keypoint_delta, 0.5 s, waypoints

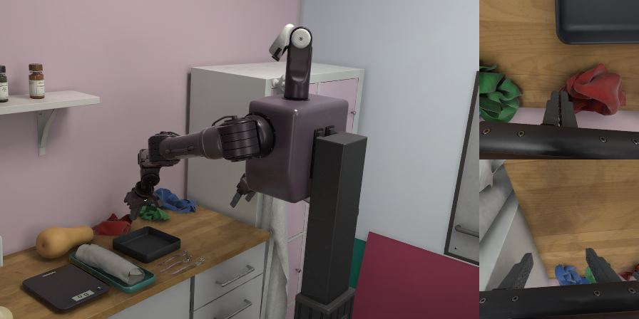R 47 705 1888, -38 87 32, -64 0 -77, 80. L -358 778 1854, -33 90 28, -68 -2 -74, 2. Base. Camera 1708, 2 27 96, 100 -6 0

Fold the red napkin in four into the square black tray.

R500500500 L502454494495497503505499506 B500500500
